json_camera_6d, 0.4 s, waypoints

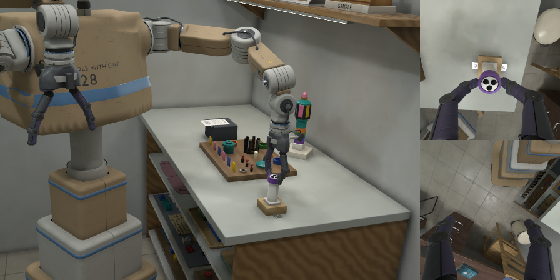R -321 -19 1044, -5 94 34, 66 -22 72, 126, tips 0 -74 146, 0 74 147. L 199 113 1462, -4 94 33, 42 32 -85, 35, tips 0 26 146, 0 -26 146. Base. Camera 701, 5 -94 -34
{"right": {"position": [-0.321, -0.019, 1.044], "rotation": [-0.747, -0.257, 0.613, 0.663, -0.222, 0.715], "gripper": 0.126, "thumb": [0.000, -0.074, 0.146], "index": [0.000, 0.074, 0.147]}, "left": {"position": [0.199, 0.113, 1.462], "rotation": [0.908, -0.101, 0.405, 0.416, 0.321, -0.851], "gripper": 0.035, "thumb": [0.000, 0.026, 0.146], "index": [0.000, -0.026, 0.146]}, "base": [0.000, 0.000, 0.000]}

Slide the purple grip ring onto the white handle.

{"right": {"position": [-0.320, -0.019, 1.044], "rotation": [-0.747, -0.256, 0.613, 0.663, -0.222, 0.715], "gripper": 0.126, "thumb": [0.000, -0.074, 0.146], "index": [0.000, 0.074, 0.147]}, "left": {"position": [0.197, 0.155, 1.477], "rotation": [0.908, -0.101, 0.407, 0.417, 0.322, -0.850], "gripper": 0.020, "thumb": [0.000, 0.012, 0.141], "index": [0.000, -0.006, 0.140]}, "base": [0.000, 0.000, 0.000]}
